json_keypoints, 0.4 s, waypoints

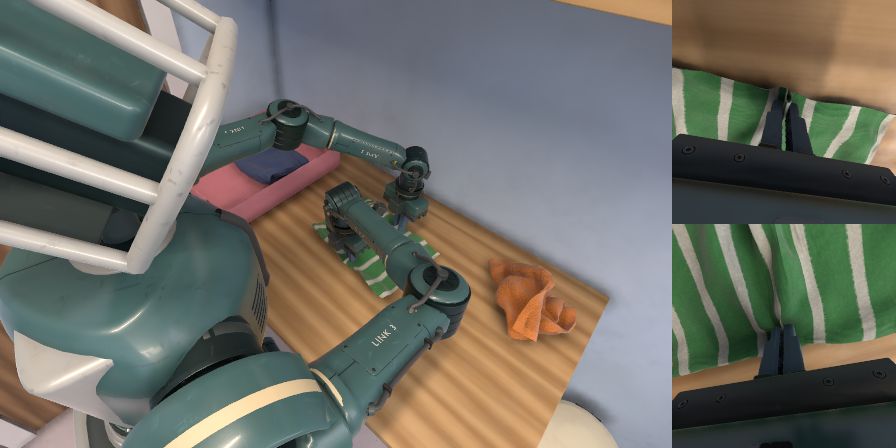R 417 130 775, 16 1 -99, 9 -100 0, 2. L 583 145 775, -3 0 -100, 9 -100 -1, 6. Base. Camera 78 -320 1475, 38 58 -72, 85 -53 2
{"right": {"points": [397.5, 127.9, 893.6, 416.3, 140.5, 775.3, 418.2, 118.5, 775.3]}, "left": {"points": [586.4, 144.8, 894.6, 584.1, 132.3, 774.6, 581.9, 158.3, 774.7]}, "base": [0.0, 0.0, 0.000]}

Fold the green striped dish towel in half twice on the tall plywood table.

{"right": {"points": [397.5, 128.2, 890.7, 416.5, 139.5, 772.3, 418.1, 119.5, 772.4]}, "left": {"points": [587.4, 143.0, 889.5, 583.8, 127.1, 769.3, 580.6, 162.8, 770.0]}, "base": [-0.2, 0.1, 0.000]}
